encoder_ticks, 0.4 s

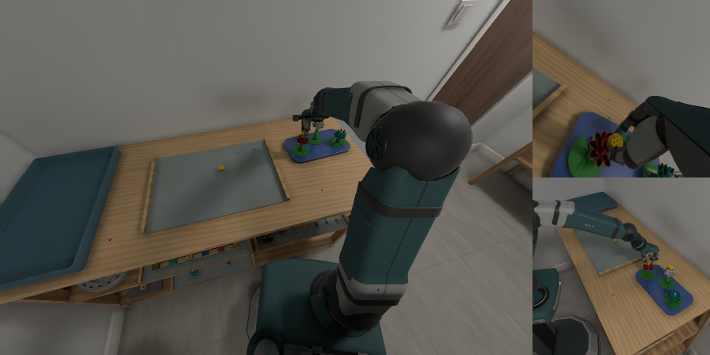R joints -6 18 100 25 0, 640 81 125, 0 0 -100, 99 11 0, 8, tips 12 30 125, 18 62 125, 6 45 70. Torso joints 492. Camera 14 180 615, 60 6 -80, 10 -99 0
1974,2255,3181,2336,2049,8,12,30,125,18,62,125,6,45,70,492

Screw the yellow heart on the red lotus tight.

1975,2255,3181,2337,2049,15,17,25,125,14,68,125,6,45,69,492
